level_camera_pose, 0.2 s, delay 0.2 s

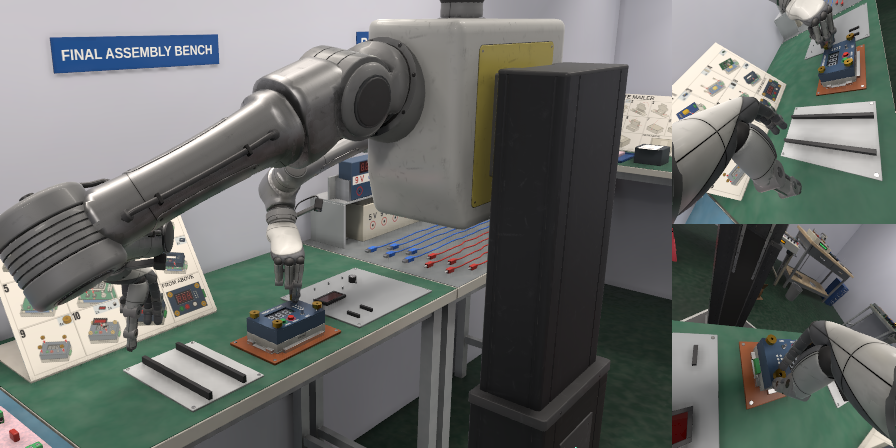R -89 544 1334, 0 100 0, 16 0 -99, 4, tips 16 36 134, 18 65 135, 7 48 71, -11 45 62. L -330 504 1074, 0 100 0, -3 0 -100, 84, tips 11 -1 133, 26 -101 135, 7 -101 135, -11 -43 71. Base. Camera 1418, 0 28 96, 100 0 0
R478636583500600500516500401004t500500500i500500500m500500500r500500500 L418626518500600500497500400084t500500500i500500500m500500500r500500500 B500500500

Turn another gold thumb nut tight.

R478636583500600500504500400000t502515495i501487496m500501498r500501498 L417626518500600500497500400084
